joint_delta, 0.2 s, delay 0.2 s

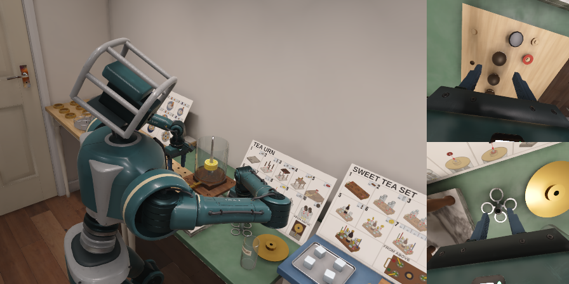R joints 84 22 -102 93 76 -72 62, 480 -50 77, 14 4 -99, 21 -98 -1, 40. L joints 91 77 -109 111 -96 73 -42, 383 376 89, -1 0 -100, -98 -21 1, 68. Torso joints 358. Base. Camera -192 -808 907, 49 74 -45, 85 -52 7

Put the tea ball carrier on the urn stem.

L494497498496496493498500
